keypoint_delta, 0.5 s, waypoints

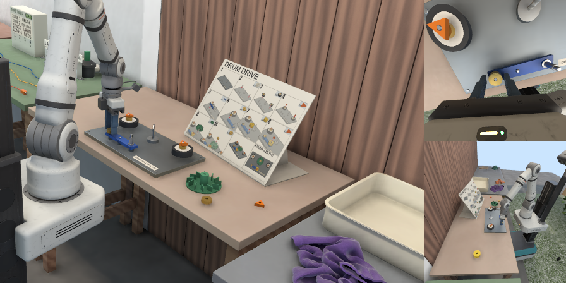R -285 666 1584, 1 100 0, 56 0 -83, 40. Camera 706, 4 39 92, 99 -11 0

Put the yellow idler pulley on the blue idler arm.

R500500500522500467478500533
